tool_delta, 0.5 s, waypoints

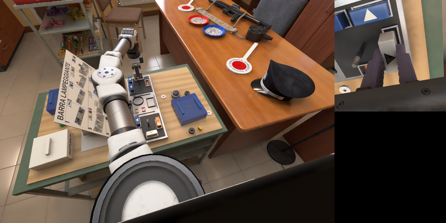R -180 584 678, 0 100 0, -25 0 97, 19. Base. Camera 673, 0 83 56, 100 0 0

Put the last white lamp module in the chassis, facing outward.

R498505510499500498481 B500500500
